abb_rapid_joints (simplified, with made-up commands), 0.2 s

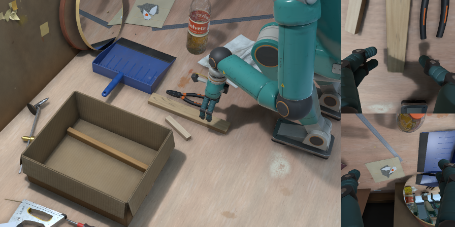R joints 87 51 -35 97 59 -103 -39, 609 -182 349, 0 0 -100, 0 100 0, 126, tips 0 -75 146, 12 74 147, -12 74 147. L joints 25 16 -18 107 3 -80 118, 321 172 81, 2 -1 -100, -1 -100 1, 70, tips 0 44 145, 12 -43 147, -12 -43 147. Torso joints 8. Camera -2 1287 1407, 25 -59 -77, -90 -44 4
T_ROB_R: MoveAbsJ [87.4,51.4,-34.8,97.4,59.2,-103.0,-39.2], v10, fine, tool0;
T_ROB_R: g_MoveTo 126.1;
T_ROB_R: Set_thumb [0.0,-74.9,145.6];
T_ROB_R: Set_index [11.5,73.6,146.7];
T_ROB_R: Set_middle [-11.5,73.6,146.7];
T_ROB_L: MoveAbsJ [25.3,16.2,-17.9,106.9,3.2,-80.3,117.7], v10, fine, tool0;
T_ROB_L: g_MoveTo 69.7;
T_ROB_L: Set_thumb [0.0,44.2,145.4];
T_ROB_L: Set_index [11.5,-42.6,146.9];
T_ROB_L: Set_middle [-11.5,-42.6,146.7];
Set_torso [8.4];

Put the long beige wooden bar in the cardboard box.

T_ROB_L: MoveAbsJ [26.1,15.6,-17.5,102.4,3.1,-76.7,117.6], v100, fine, tool0;
T_ROB_L: g_MoveTo 60.0;
T_ROB_L: Set_thumb [0.0,37.2,145.4];
T_ROB_L: Set_index [11.5,-37.6,146.9];
T_ROB_L: Set_middle [-11.5,-37.5,146.7];
